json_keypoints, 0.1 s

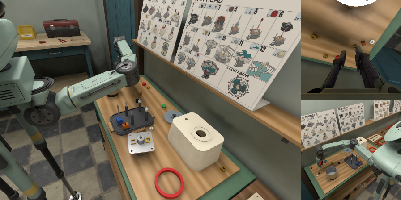R 715 376 116, 20 8 -98, -34 94 1, 26. Base. Camera 365 -591 615, 40 71 -58, 88 -47 3
{"arm": {"points": [691.7, 366.2, 233.6, 723.0, 353.9, 116.2, 707.2, 397.2, 116.5]}, "base": [0.0, 0.0, 0.000]}

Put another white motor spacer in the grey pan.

{"arm": {"points": [691.4, 376.3, 228.6, 718.2, 362.3, 110.2, 706.0, 406.8, 111.2]}, "base": [0.0, 0.2, 0.000]}
